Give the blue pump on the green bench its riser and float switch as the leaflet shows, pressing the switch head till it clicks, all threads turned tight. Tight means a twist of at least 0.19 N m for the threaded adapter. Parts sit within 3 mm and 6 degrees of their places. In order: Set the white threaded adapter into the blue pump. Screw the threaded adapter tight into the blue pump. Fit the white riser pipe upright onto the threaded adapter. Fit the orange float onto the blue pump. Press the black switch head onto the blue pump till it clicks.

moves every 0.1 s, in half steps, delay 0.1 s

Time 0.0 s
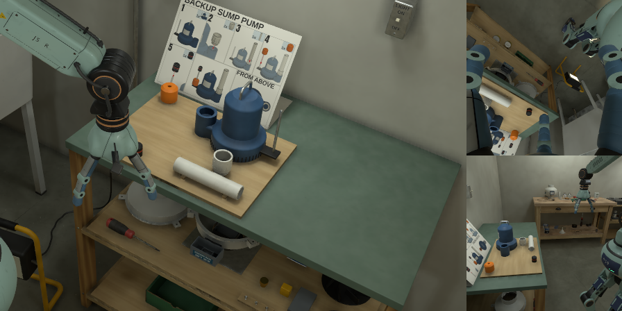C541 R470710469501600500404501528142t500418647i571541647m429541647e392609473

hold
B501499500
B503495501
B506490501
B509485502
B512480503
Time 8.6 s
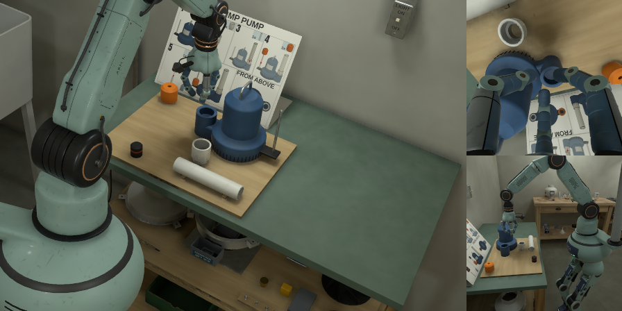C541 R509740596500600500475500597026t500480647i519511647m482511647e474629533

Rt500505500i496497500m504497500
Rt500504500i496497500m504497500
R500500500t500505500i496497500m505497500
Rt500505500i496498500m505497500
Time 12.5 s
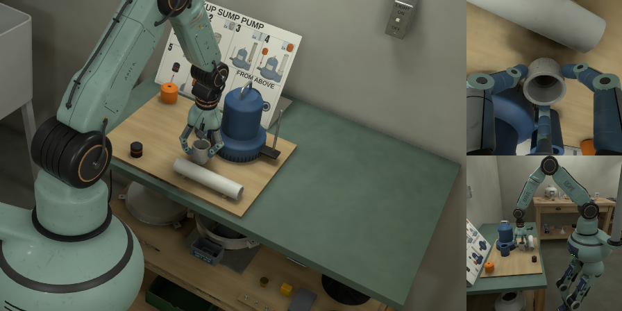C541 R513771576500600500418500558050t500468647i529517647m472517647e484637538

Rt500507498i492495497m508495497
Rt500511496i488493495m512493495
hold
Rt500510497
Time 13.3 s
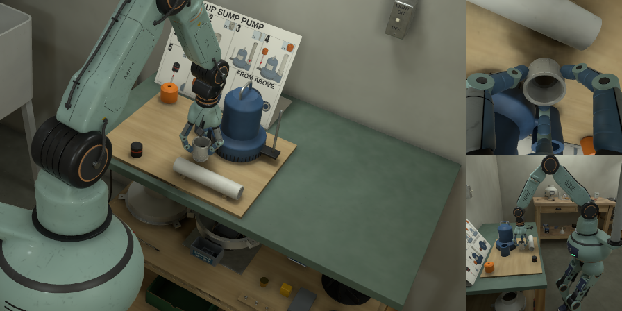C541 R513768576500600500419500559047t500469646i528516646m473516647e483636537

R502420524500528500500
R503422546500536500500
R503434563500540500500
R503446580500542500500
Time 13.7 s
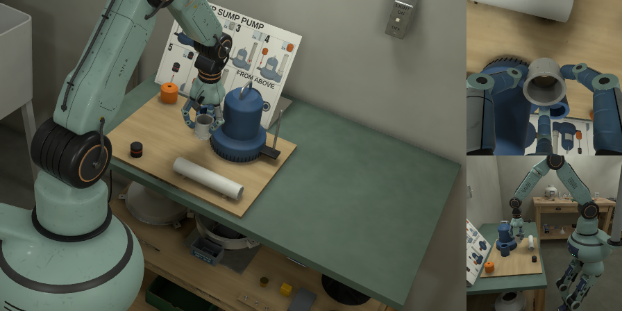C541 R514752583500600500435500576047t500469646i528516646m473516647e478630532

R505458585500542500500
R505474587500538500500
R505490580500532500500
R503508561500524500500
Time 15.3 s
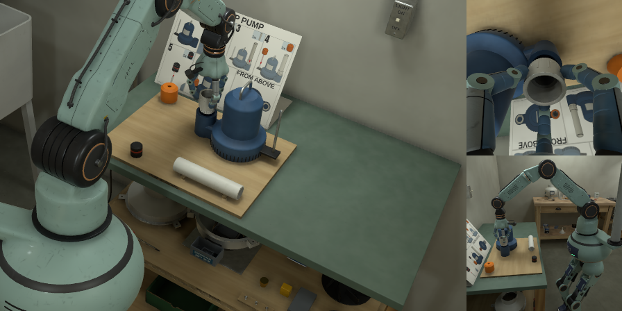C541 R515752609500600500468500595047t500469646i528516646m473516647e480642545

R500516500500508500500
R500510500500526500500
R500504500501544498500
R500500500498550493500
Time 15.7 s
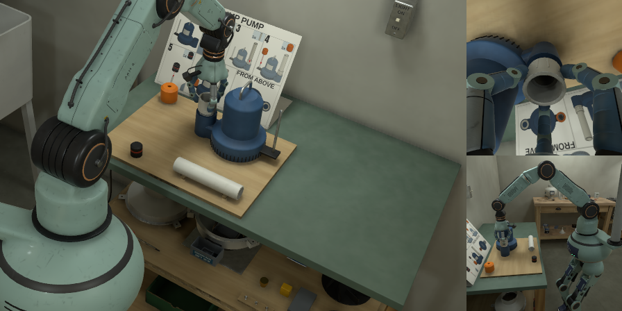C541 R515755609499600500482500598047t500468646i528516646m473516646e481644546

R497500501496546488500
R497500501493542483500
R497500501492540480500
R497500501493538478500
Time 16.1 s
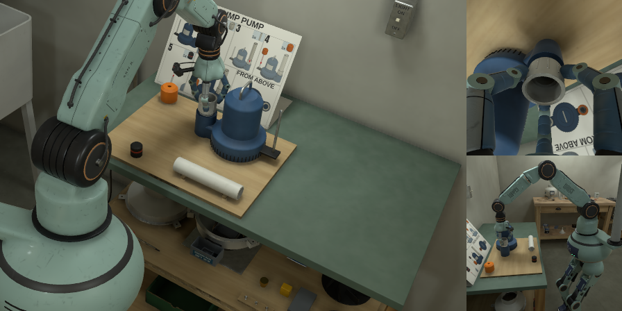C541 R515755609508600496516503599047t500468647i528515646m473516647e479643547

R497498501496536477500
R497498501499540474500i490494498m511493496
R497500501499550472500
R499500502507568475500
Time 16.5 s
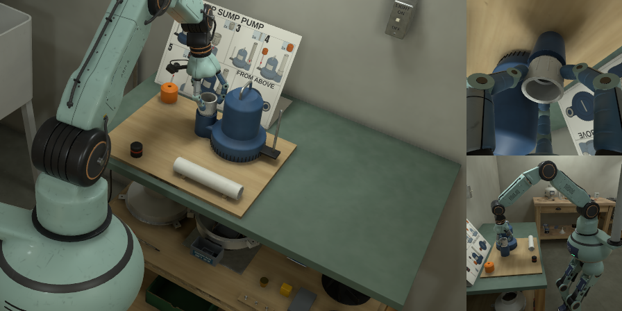C541 R515754609522597489545500590048t500468647i528516645m472516647e475644549

R500500500516584478500
R500500500524594481500m512492495
R502502501528598482500
R502502501528598482500
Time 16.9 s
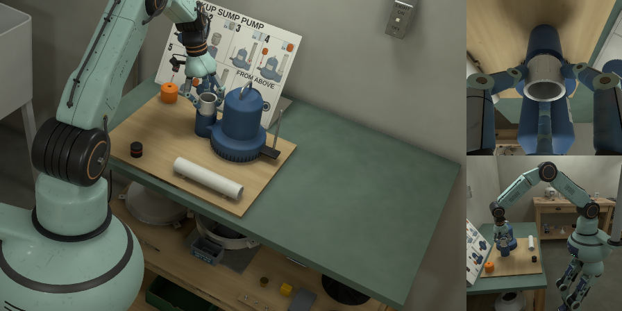C541 R514754609527595486587482545048t500469646i529516646m472517647e473646551

R502500501528600482500i488495496m512490494
R502502501528598480500
R504502501530598481500
R504502501530600481500
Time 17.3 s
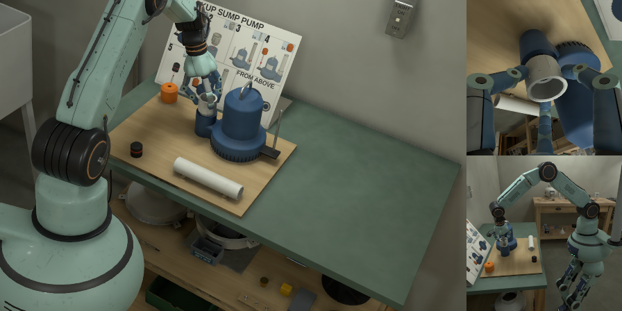C541 R514754609527595486591470471048t500469646i528517647m473517647e473646551

R504504499528600480500
R503504499528596482500t500509498i488493496m511490496
R503504499527592484500
R503504499522574487500m510492497
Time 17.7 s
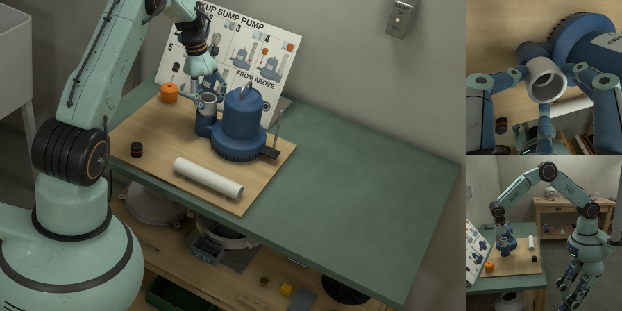C541 R514754609527595486543475413048t500468646i530516647m473516646e473645551

R502502501515554488500i486494495
R502502501507528492500
hold
R503502499501502498500
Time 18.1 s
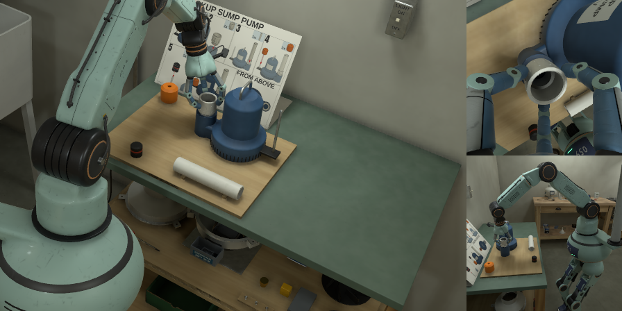C541 R514754609528595485511482402048t500468647i530516647m473515645e473646551

hold
Rt500508498i489496496m508495498
R502502501501498498500t500503500i496499499m503498500
R502502501500496500500t500499500i501501500m499500500
R503500499498494499500t500497500i503501500m498501500
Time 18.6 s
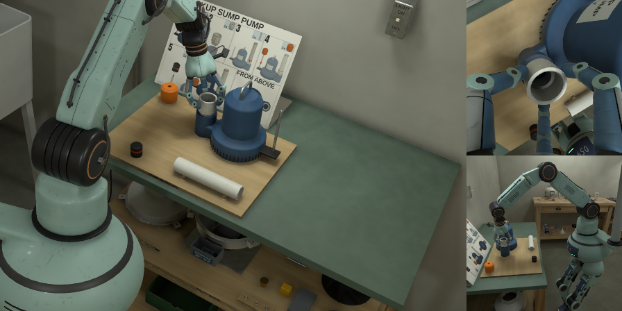C541 R514754609527595486510482402049t500468647i530516647m472515646e473646551

R503500499496484501500t500495500i504502500m496502500
R500502500487452506500t500493499i505503499m495504500
R500500500476418513500t500495500i503502500m495504501
R500500500471402515500t500498500i501501500m498502501
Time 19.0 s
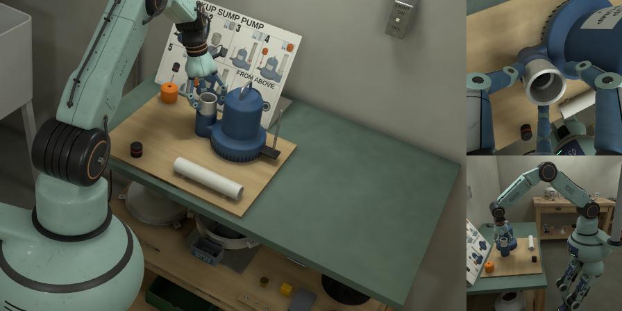C541 R515754609528595486528478407059t500462647i534519647m468517646e473646551

R500500500470398517500
R500500500470398517500i499500499
R500500500470398517500
R500500500471398515500
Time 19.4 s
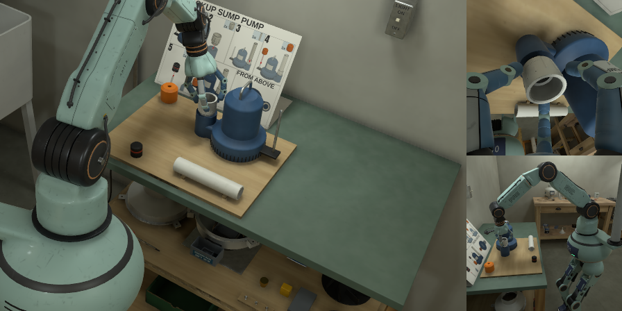C541 R515754609527595486585469457063t500460647i535520647m466519647e473646551

R500500500471398515500
R500500500470400517500
R500500500470398517500
R500500500470398517500
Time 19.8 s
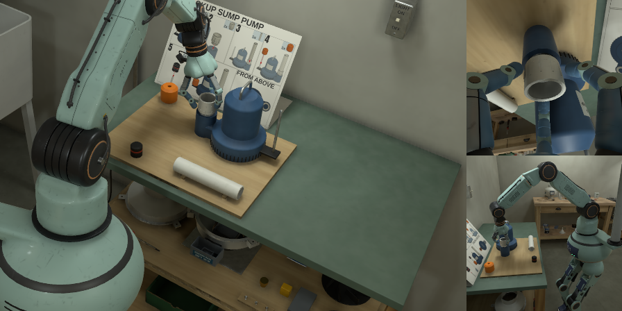C541 R515754609527595486591479534063t500460647i534519646m466519647e473646551

R500500500470398517500
R500500500471398515500
R500500500471398515500
R500500500471400515500
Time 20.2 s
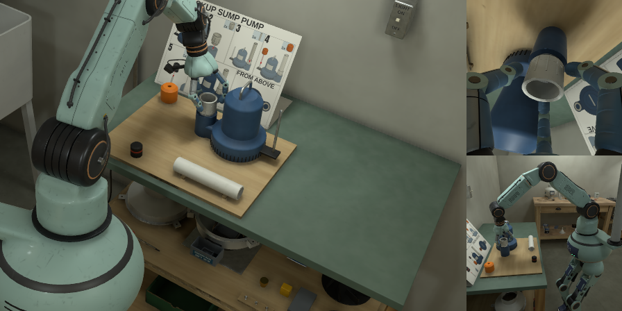C541 R515754609527595486541501591063t500460647i534519646m466519647e473645551

R500500500470398517500
R500500500470398517500
R500500500471398515500
R500500500471398515500
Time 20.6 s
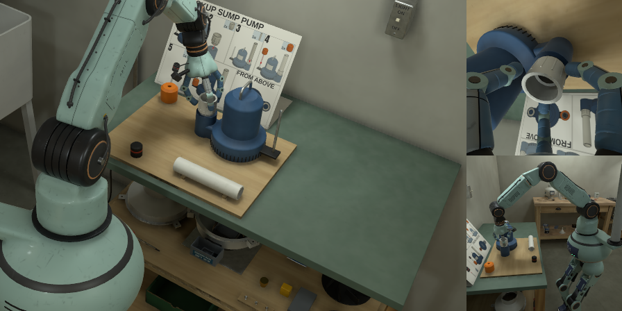C541 R515754609527595486467523591063t500460647i534519646m466519647e473646551

R500500500471400515500
R500500500469398514500
R500500500471398515500
R500500500471400515500
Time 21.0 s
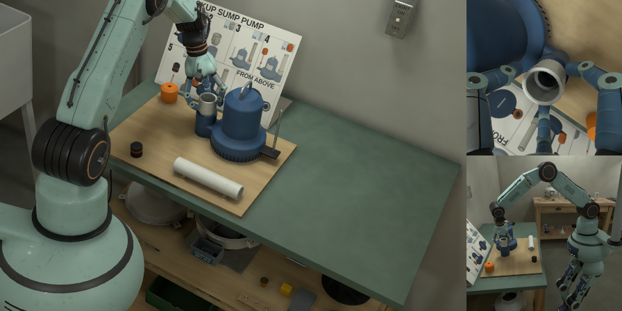C541 R515754609528595486412531536063t500460647i534519646m466519647e473646551

R500500500470398517500
R500500500470398517500
R500500500471398515500
R500500500471398515500
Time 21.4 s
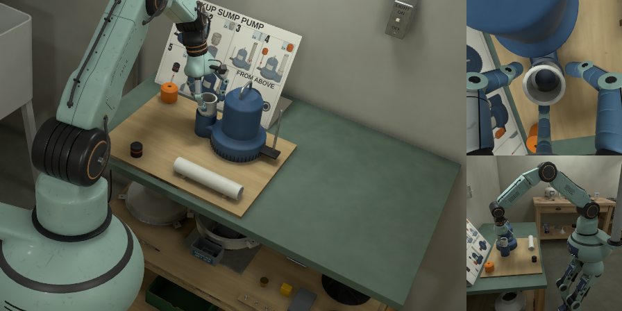C541 R515754609527595486411519459063t500460647i534519646m466519647e473646551

R500500500471404515500
R500502500479426511500
R500502500487454506500
R500500500495478502500
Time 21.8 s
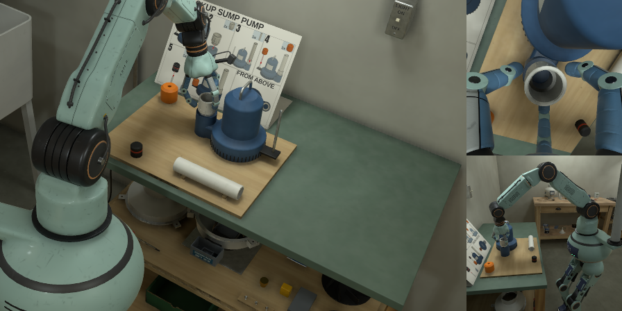C541 R515755609528595486456499410063t500460647i534519646m466519647e473646551

hold
hold
hold
Rt500505500i496498500m505498500
hold
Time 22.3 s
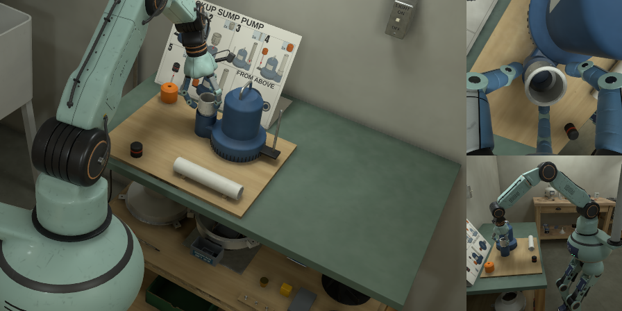C541 R515755609528595486465497406063t500460647i534519646m466519647e473646551

Rt500505500i496498500m505497500
Rt500505500i496498500m505497500
Rt500505500i496498500m500499500
Rt500502500i501500500
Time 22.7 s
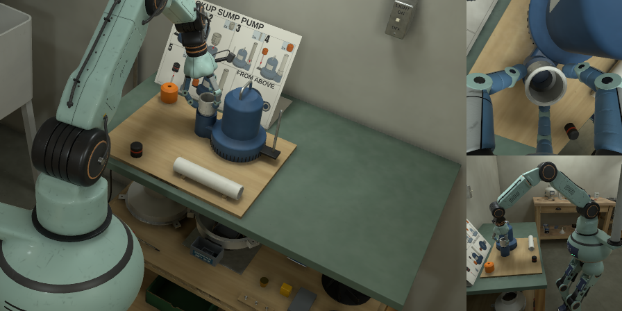C541 R515755609528595486465497406052t500467647i530517646m470517647e473646551

Rt500503499i496498499m506497498
R500502500t500506498i492495498m511494497
Rt500509497i488493496m514492495
hold
R500500500503516499500m512493496
R500500500511542493500
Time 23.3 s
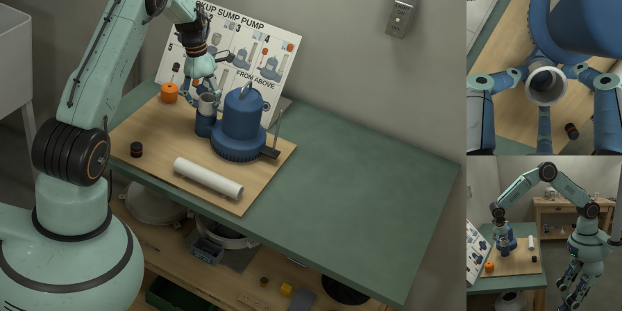C541 R515755609528595486464497407049t500468646i529516646m472517646e473646551

R500500500519568488500
R500500500526588486500
R502500501529600485500i488496497m510492497
R502500501530602483500
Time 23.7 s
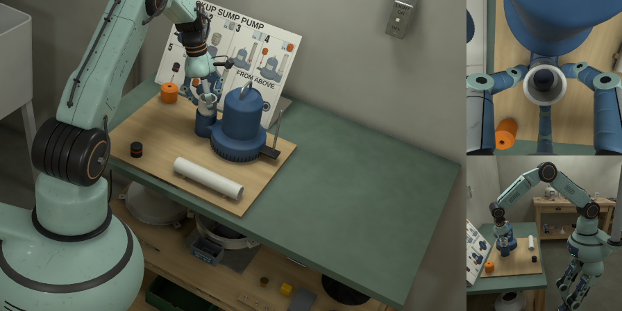C541 R514755609527595486421513440049t500468647i529515646m473518646e473646551

R503500499530604481500
R501500498530604481500i489496497m509490497
R500500500530602483500
R500500500530602483500
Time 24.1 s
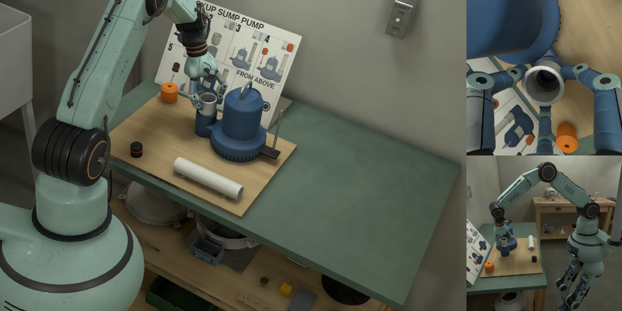C541 R515755609527595485406529516049t500467647i527516645m472517646e473646551

R502498501530602483500i492495498
R502498501530602481500
R500498500530604481500
R500500500530602483500
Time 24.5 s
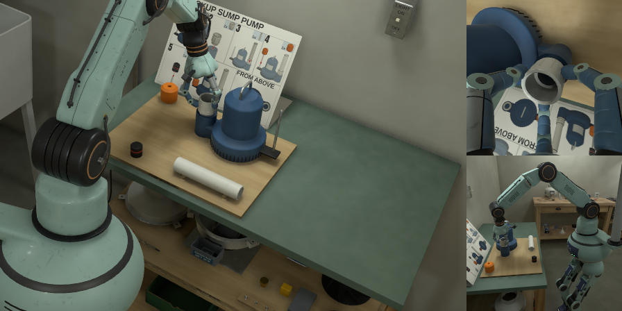C541 R515755609526595486449526582048t500467647i528517645m473515646e473646551

R501502498528602482500
R501502498528602482500
R500502500528604480500
R500502500530604481500
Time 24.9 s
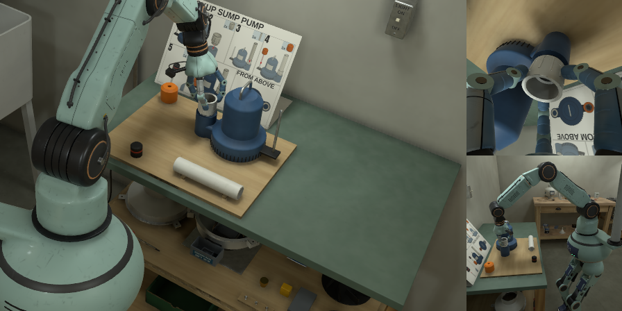C541 R515754609526595486525508597048t500468646i528517645m472515647e473646551

R500504500530602481500
R502502501530602483500
R502500501530602483500i490494498
R502500501530604481500
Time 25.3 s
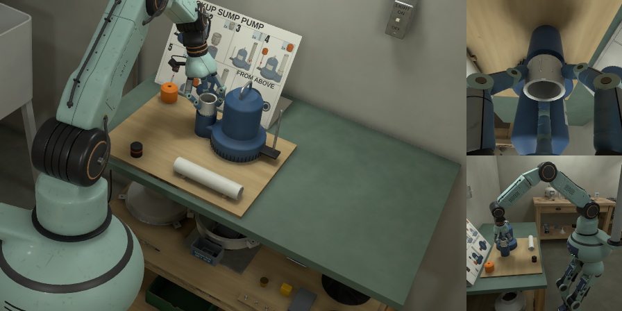C541 R515755609526595486584484551049t500468646i529516646m472516647e473646551

R501500503528602480500
R501502503530604481500
R502502501530602481500
R502502501530604481500
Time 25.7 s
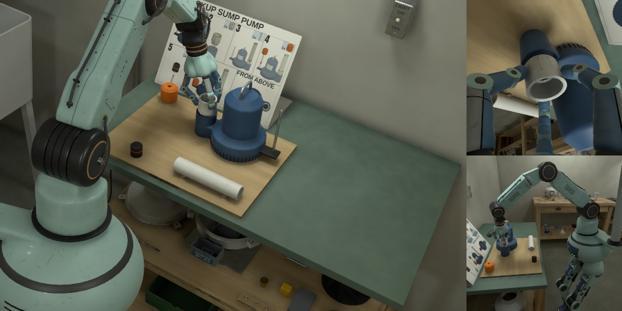C541 R514754609527595486588470464049t500468646i529517647m472516647e473645551

R504504501530602483500
R504504501530604483500i489493495m509493496
R503504499528596482500
R502504501523580485500
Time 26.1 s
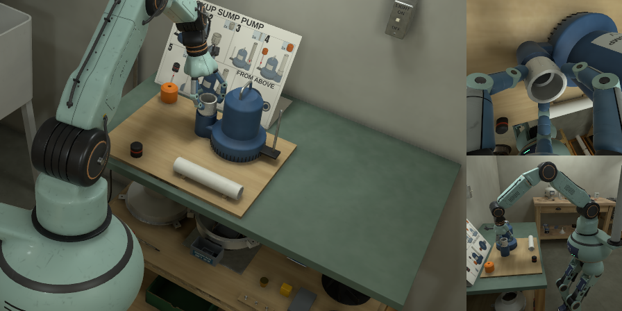C541 R514754609526595486543475413048t500468646i530516647m473515646e473646551

R502502501515556488500m508495498
R502500501506526494500
hold
R503500499
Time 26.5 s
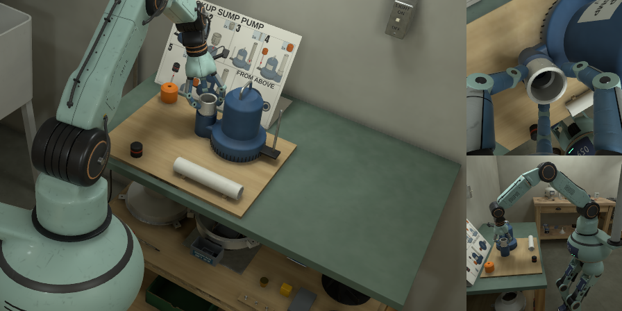C541 R514755609526595486510482402048t500468646i530515647m473515645e473646551

Ri487495495
Rt500504499i493498498m504498500
R502500501499498497500t500501500i501500500m501500500
R502500501499494497500t500498500i502501500m498501500
R503500499498490499500t500496500i504502500m497502500
R503500499492470504500t500494500i505503500m496503500
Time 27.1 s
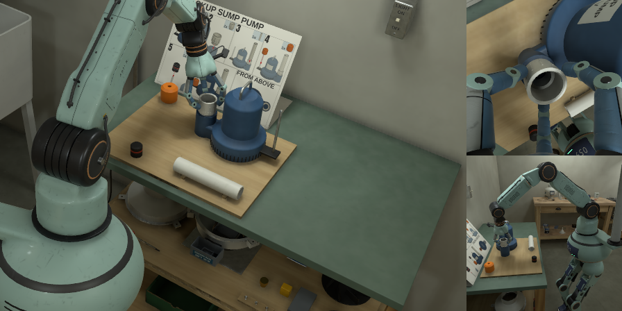C541 R515755609527595486513482402053t500466646i532516647m470516646e473646551

R500500500481434510500t500495500i503503500m495504501
R500500500474408514500i501502500m497502501
R500500500471398515500
R500500500471398515500i499501499
